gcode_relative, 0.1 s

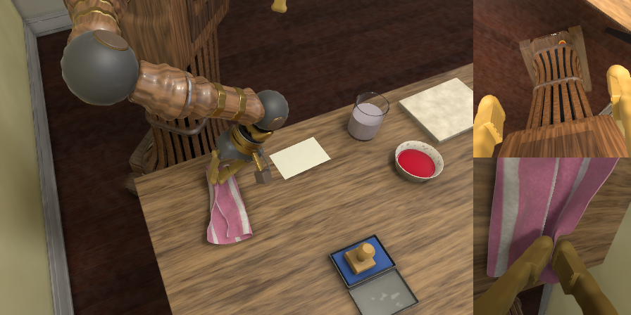R 333 -390 49, -41 -32 -85, -66 -54 52, 2. L 361 -50 294, 0 0 -100, 0 -100 0, 100. Camera 546 -746 709, -24 52 -82, 92 38 -3

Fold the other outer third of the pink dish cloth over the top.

T1 G91 G1 X5.7 Y5.4 Z-2.5 A-2.0 B2.6 C-0.1 S3.9
